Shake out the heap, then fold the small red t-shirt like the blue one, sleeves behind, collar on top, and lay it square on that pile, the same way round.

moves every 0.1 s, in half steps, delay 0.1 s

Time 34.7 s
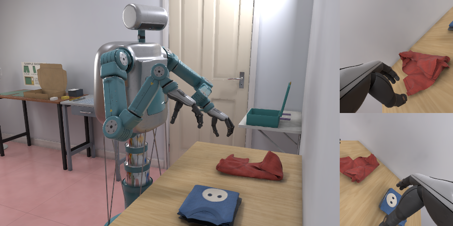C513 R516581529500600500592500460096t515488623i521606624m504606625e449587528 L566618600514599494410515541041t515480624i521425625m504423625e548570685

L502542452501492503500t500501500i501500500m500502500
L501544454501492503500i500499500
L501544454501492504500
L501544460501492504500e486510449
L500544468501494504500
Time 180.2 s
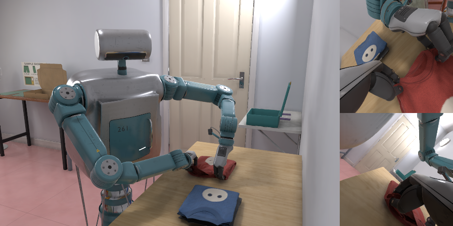C513 R524642556522587545537451578001t517542622i522559625m505557624e449608474 L555642541514594531539466585000t517459622i523444625m504445624e564569614

R502480505 L502482505
R502480505499500502500 L502480505
R502478505 L503478503
R502478505497500501500 L503478503
R502478505 L502478505
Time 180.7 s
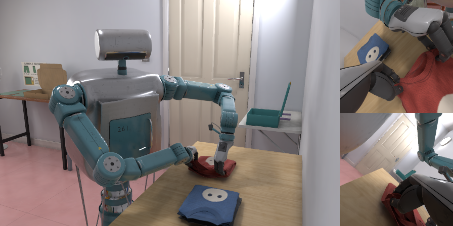C513 R525637557521588543538452579001t517542622i522559625m505557624e451605473 L556637542514594531539466585000t517459622i523444625m504445624e564567616

R502478505 L501478504
R501480504 L501480503
R501482503 L503482503
R501484503497500501500 L503486503
R501486503 L501488503
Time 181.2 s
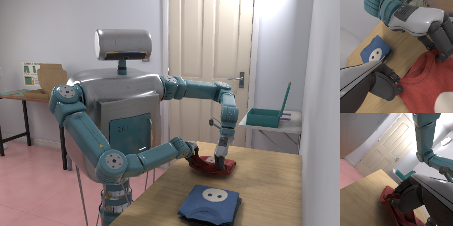C513 R525632558520588542538453580001t517542622i522559625m505557624e453603473 L556632543514594531539466585000t517459622i523444625m504445624e564565618

R501492503
hold
L500500500
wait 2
R502494505 L502492505
R505486510497500501500 L505484510497498501500
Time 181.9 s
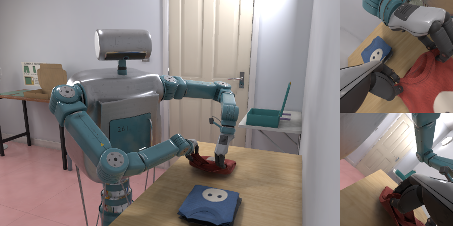C513 R526630559520589542538454580001t517542622i522559625m505557624e454602473 L556630544514594531539466585000t517459622i523444625m504445624e564564618

R506478515 L506480515
R505476516496498501500 L506478515
R507476515495498502500 L508476513497500501500
R508474513 L508474513
R507472515495500502500e524472504 L507474515
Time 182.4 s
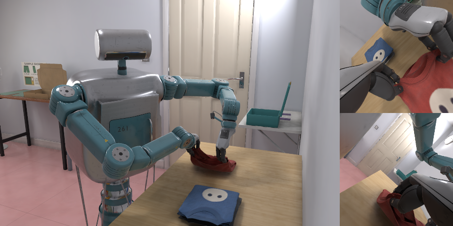C513 R527624562518590539539457582001t517542622i522558625m505557624e459598475 L558624547513595529539468586000t517459622i523444625m504445624e561561624

R508470513495500502500e528458499 L507472515497500501500
R508468513495498502500e531452496 L508470513
R507468511495498502500e528458499 L507468511497498501500
R505466510495500502500 L508466509497498501500
R506464508495500502500 L506464508
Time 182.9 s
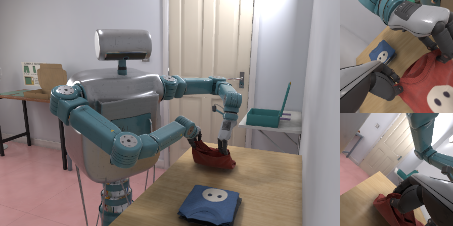C513 R529616565516592535539462584001t517542622i522558625m505557624e466587475 L560616551512596527538471587000t517459622i523444625m504445624e559557628

R504462506495498502500e521456501 L504464506497500501500
R506462502493498502500e522444497 L505464504497500503500
R504458499493500502500e520446496 L506460500497498503500
R503456497494500504500e518446496 L505456498497498501500
R503450492494498504500e516436495 L504452495497498501500
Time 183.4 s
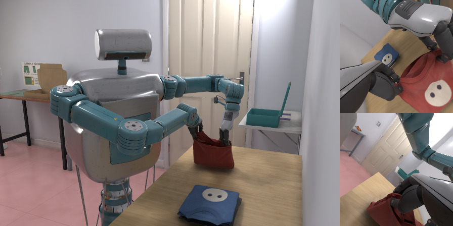C513 R530605566513595530539468586001t517542622i522558625m505557624e471575474 L561606551510596524538474589000t517459622i523444625m504445624e558555630

R503448491492498504500e513430494 L503450492497500501500
R503448491493500502500e510430495 L503450491496500501500
R504450489493500502500e508434496 L506450489
R505454485492498504500t501523489e504436499 L506452489497498503500
R505460485492498504500e502442501 L505458487497498503500
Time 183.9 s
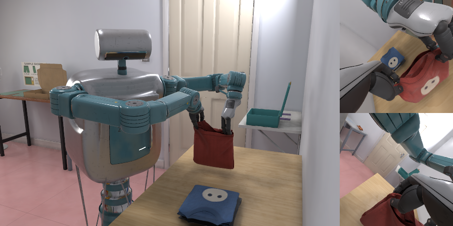C513 R531593562510597523539475589001t517542622i522558625m505557624e474557473 L562593549509597521538477590000t517459622i523444625m504445624e559554628

R506468483495500502500m500491496e500454500 L505466485
R504478482495500502500e497468497 L506474483497500501500
R504486476e498484495 L505482480497498501500
R503490472497498501500i498481492e494496487 L504490476
R503490465500498500500e489492482 L504492470
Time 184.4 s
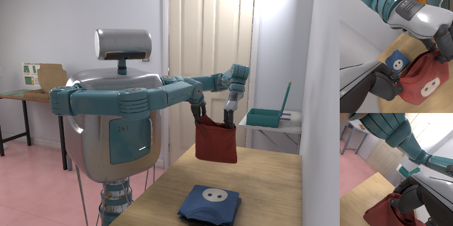C513 R532587557508598519539479590000t517542622i521558625m504556624e473550472 L564587544507598519537479591000t517459622i523444625m504445624e562554623

R501492460500498500500e485486476 L502492463
R500492458e482488473 L500492458498498499500
R499494455500498500500 L499494455
R498494451 L500494451500498500500
R499496449 L500494451e516498453
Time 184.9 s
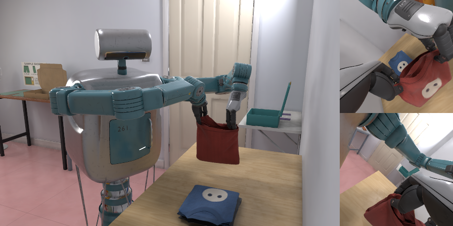C513 R532585545508598520537479590000t516542622i519558625m504556624e469549465 L564585533507598519536480591000t517459622i523444625m504445624e567556611

R499496449 L498496451
R498498451499498502500e479498474 L498496451
R497498453e479488476 L498498451500498500500
R497498453e482488479 L499496453
R496498456500498500500 L498498457498498499500
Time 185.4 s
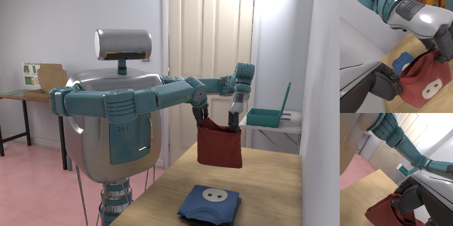C513 R532584532508598520537479591000t516542622i519558625m504556624e464548459 L564584520507598520535479591000t517459622i523444625m504445624e570555599

R497500459 L497498461
R498502461 L498500463
R499502466 L500502464500498500500
R498504468 L498506468
R498506468500498500500 L498506470
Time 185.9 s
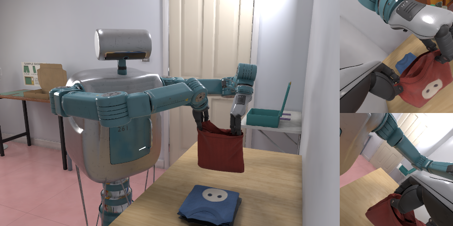C513 R531585523508598520536479591000t516542622i519558625m504556624e461550454 L563584510507598519534480592000t517459622i523444625m504445624e571555589

R498508470 L497508472
R497508472 L497508472
R498508474 L498510474501498498500
R498510476 L500510477
R499510478500498500500 L499508478
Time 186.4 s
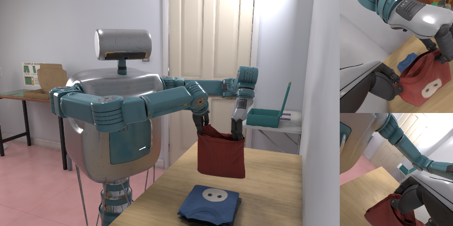C513 R531587515508598520535478591000t516542622i519558625m504556624e458553452 L563587503507598520533479592000t517459622i523444625m504445624e571556583

R498508480 L498506480
L498504489
L499502496
R500500500
hold
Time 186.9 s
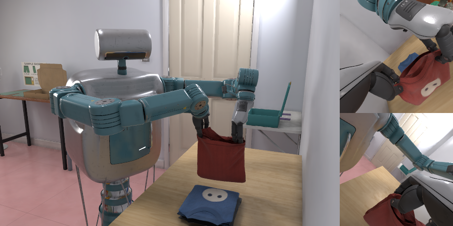C513 R530588513508598520534478591000t516542622i519558625m504556624e457554451 L562588501507598520533479592000t517459622i523444625m504445624e571557580

hold
hold
hold
hold
hold
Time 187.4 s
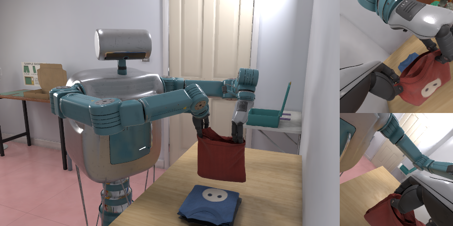C513 R530588513508598520534478591000t516542622i519558625m504556624e457554451 L562588501507598520533479592000t517459622i523444625m504445624e571557580

hold
hold
hold
R498500493 L498500493
R494500487e492492493 L494500487
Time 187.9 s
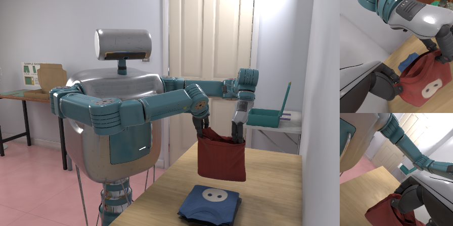C513 R530588512508598520534478592000t516542622i519558625m504556624e457554451 L562588500507598520533479592000t517459622i523444625m504445624e571557580

R491502482 L491502482499500502500
R491504482497500501500 L491504482
R494506481 L494506481
R494506481 L494508481
R492506480 L492508480
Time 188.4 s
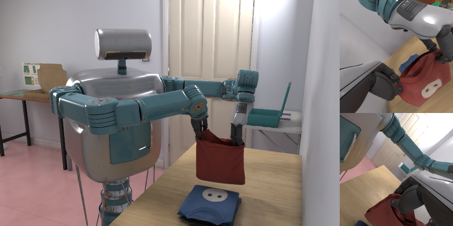C513 R528589508507598519534480592000t516542622i519558625m504556624e454554448 L560589495506598519533480592000t517459622i523444625m504445624e570557575

R492508480 L490510480
R492512480503502499500 L492514480
R492518480 L492518480
R492522480503500499500 L492520480
R492522480503500499500 L492522480
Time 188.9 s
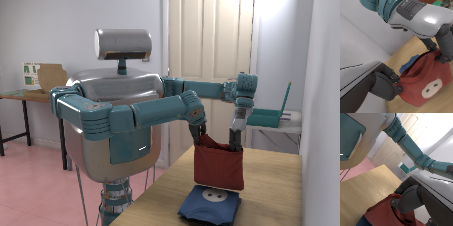C513 R526593502508598521535478591000t516542622i519558625m504556624e451557446 L558593490506598519533480592000t517459622i523444625m504445624e569559571

R491522478504500499500 L492522480
R491520476504500499500 L491520478
R489520475 L489518475501502498500
R489518475503500499500 L490518473503502499500
R488518473503500497500 L488518473503500499500e491498470
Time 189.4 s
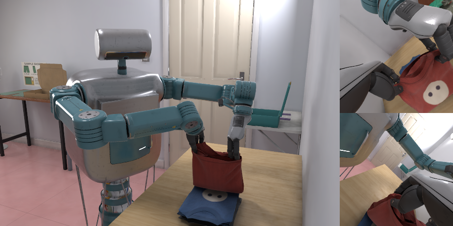C513 R524598496509597524534475590000t516542622i519558625m504556624e446563443 L556598484507598520534479592000t517459622i523444625m504445624e567561565

R489518471505500498500 L488518473503500499500
R489516471 L489516471503500499500
R488518473504500499500e484510492 L489518471503500499500
R488520473504500499500 L488518473503500499500
R488520473504500499500 L488520473503500499500
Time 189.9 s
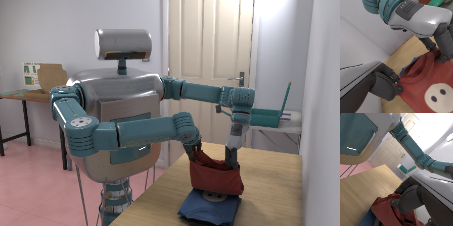C513 R521603489510596528534470589000t516542622i519558625m504556624e441567441 L553603477508597523533476591000t517459622i523444625m504445624e564561557

R490520473505500498500 L490522473503500499500
R490522473505500498500 L490522473503500499500
R490524473505500498500 L489522475503500499500
R490524473505500498500 L489524475503500499500
R489524475505500498500 L489526475503500499500
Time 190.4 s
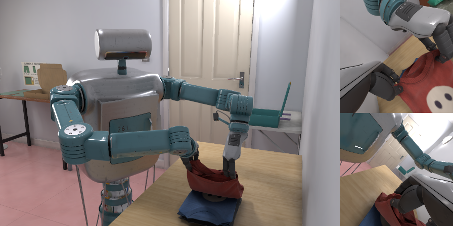C513 R518609482512594532533466588000t516542622i519558625m504556624e437572440 L550608470509596526533473590000t517459622i523444625m504445624e560563549

R491524476504500499500 L491526476
R491526478504500499500 L493524478501500498500
R493526478505500498500 L493524478503500497500
R492526480505500498500 L490524480
R492524480505500498500 L491526482
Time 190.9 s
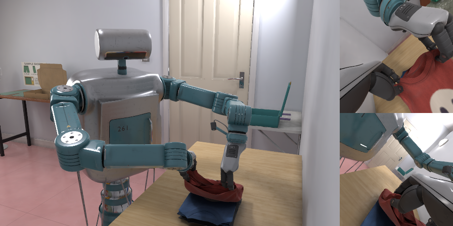C513 R516615477514592536533461586000t516542622i519558625m504556624e435577440 L548615464510595528533470590000t517459622i523444625m504445624e556565543

R493524485e494510500 L495526484503500499500
R493526485503500499500e496508501 L494524485
R494526485503500499500 L494524485
R494524487504500499500 L494524487
R495524490504500499500 L496524488503500499500
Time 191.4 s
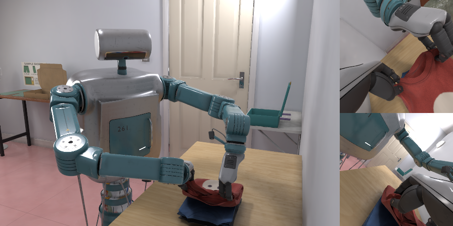C513 R514622473515591540532458585000t516542622i519558625m504556624e434580441 L547622461511595529533469589000t517459622i523444625m504445624e552568538

R496524488503500499500 L496522488
R496522488503500499500 L495522490
R497522490503500499500 L496522492
R498520493503500499500 L496520492
R498520493503500499500 L496520492503500499500
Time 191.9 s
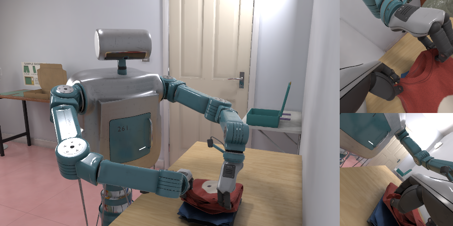C513 R514628470516589542532455584000t516542622i519558625m504556624e434584443 L546627458511595531533468589000t517459622i523444625m504445624e548570535

R498516495503500499500 L496518492
R498514495 L498516493
R499508497
R499504497
hold
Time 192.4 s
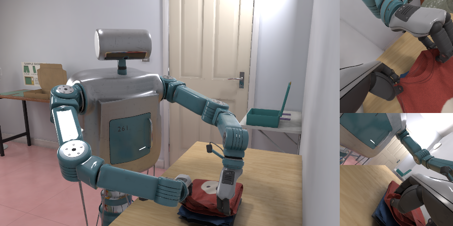C513 R513631469516589543531454583000t516542622i519558625m504556624e435585444 L545630457512594532532466588000t517459622i523444625m504445624e545571533

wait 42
R500504500 L500504500
R500508500503500499500 L500508500
R500508500 L501510498502500501500
R501506498 L501508498
R499504497 L499506497
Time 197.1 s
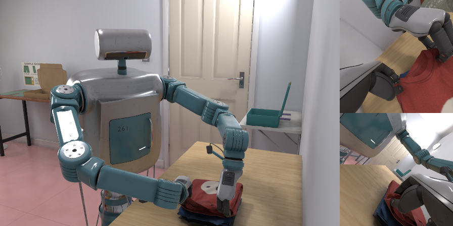C513 R513632469517588544531453582000t516542622i519558625m504556624e435586444 L545632457511594532533466588000t517459622i523444625m504445624e544572532

hold
R501502498497500501500t501517493i501485494m501494497 L499502497498500499500t501483493i497513495m501505498
R501502498495500502500t500504499i502494498m500499500 Lt499496499i498504499m501500500
R501500498495500502500t499494502i502500500m500502501 L500502500497500501500t498505502i499498500m500497501
R499498497t499491502i502502500m500504501 L500500500497500501500t499508502i500496500m500495501
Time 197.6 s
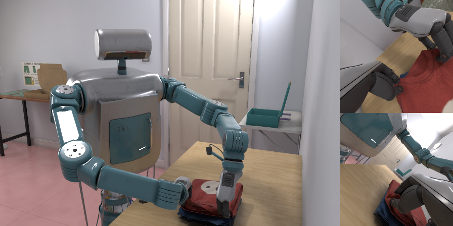C513 R513632469516589542531455583002t517541623i520558625m504557625e435585444 L545632456511594531533467588001t516460623i521444625m505444625e544572532

R499498497496500501500t498491501i501503500m500505500 L501500498497500501500t499509502i500494501m499494501
R498498499495500502500t499493501m500503500 L499498497497500501500t499507501i499495500
R498496499t500496500i500503500m500503500 L499498497496500501500t499506500i499496500m500497500
R499496497496500501500i500503500m500502500 L499496497t500501500i500499500
R499496497496500501500t500498500i500504500m500503500 L499496496497500501500t500502500i500498500m500497500
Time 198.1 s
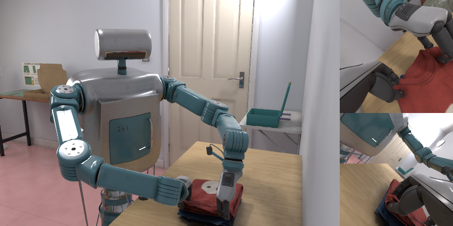C513 R513632468515591539532458585017t515530625i521562625m504562625e434584443 L545632456511595529533469589018t515470625i521437625m504437625e546572533

R499496497495500502500i500502500 L499496496497500501500i500498500
R499498496t500497500i500503500m500504500 L499498497497500501500t500503500i500496500m500496500
R499498496496500501500m500502500e500488494 L499498497497500501500t500501500i500498500m500499500
R498498495495500502500t500497500i500503500m500503500 L498498495497500501500t500502500i500498500m500498500
R498496495495500502500 L498498493495500502500
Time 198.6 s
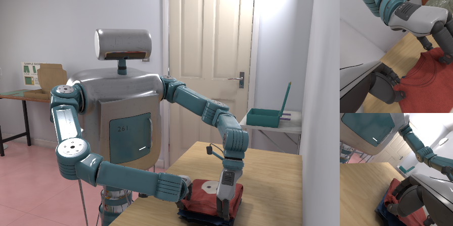C513 R512631467514593535533462587024t515527625i521566625m504566625e434582442 L544631455510596527533472590024t515472625i521434625m504434625e546572533

R498496493495500502500 L496498492495500502500t500502500i500499500
R496498492493500502500 L496498492495500502500i500499500
R495498490493500502500 L495498490496500501500
R496496488493500502500 L496498488496500501500i500499500m500499500
R496496488492500504500 L496498486495500502500
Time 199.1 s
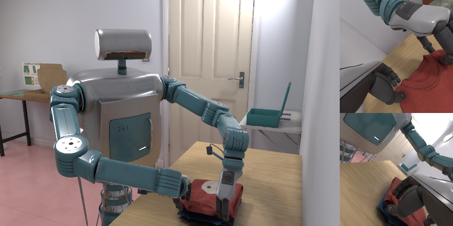C513 R511630465512595530533468588027t515526625i522568625m504568625e433580441 L543630452508597523533476591027t514474625i521432625m504433626e545573533

R496498488492500504500 L496498488
R496498488495500502500 L494498487497500501500
R496498488495500502500 L492496487496500501500
R494498487 L494498485
R494498487496500501500 L494500485
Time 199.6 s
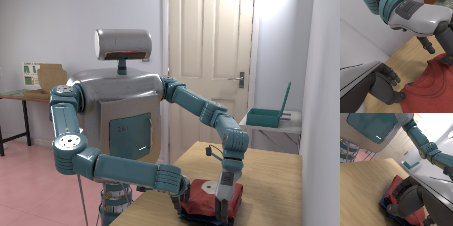C513 R510630461509596525534474590027t515526625i522568625m504568625e433578440 L542630449507598519534480592027t514474625i521432625m504432626e543573531

R494498485496500501500 L493498483497500501500
R494498485495500502500 L493496483
R496500488 L496498488
R495500490497500501500t500499500i500501500m500501500 L497498490498500499500t501501500
R497498490496500501500 L498496493497498501500
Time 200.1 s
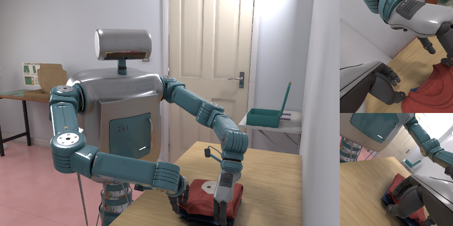C513 R509629458508597522535477591027t515526625i522568625m504568625e432577439 L541630445506598518534481592027t515474625i521432625m504432626e539572528

R496494492t500498500m500501500 L499494496496498501500t500502500i500499500m500499500
R496490492497502501500m500501500 L498490499496498501500e516494510
R496484494497504501500i500501500m500501500 L499484502495498502500i500498500m500498500
R496476494497504501500m500501500 L499476502495498502500i500499500
R495472496497502501500t500499500i500502500m500501500 L499472502495498502500t500501500i500499500
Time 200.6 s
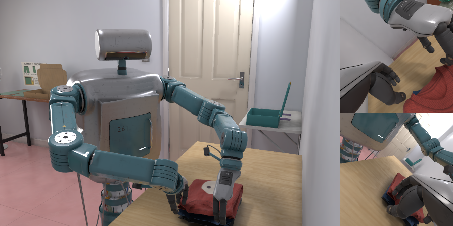C513 R507627456508598519536480591030t515524625i522569625m504569625e430574438 L540627444505599514532485593031t515476625i521430625m504430626e543571530

R494468498497502501500m500501500 L499468502495498502500i500499500
R494464498497504501500t500498500m500502500e489474490 L497464501495498502500t500502500m500499500
R494460498 L497460503495496502500i500499500
R494460500500504500500m500501500 L497460503496496501500
R496476501500502500500 L499476502
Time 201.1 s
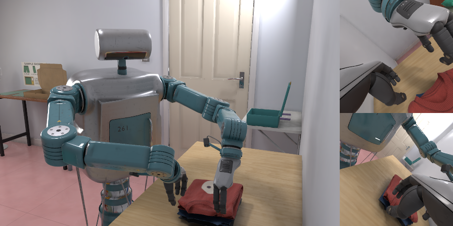C513 R506617455507598516539482590034t514523625i522571625m504571625e427569435 L539617444503600509530490595034t515478625i521429625m504429626e547568534

hold
hold
hold
R500498500
hold
hold
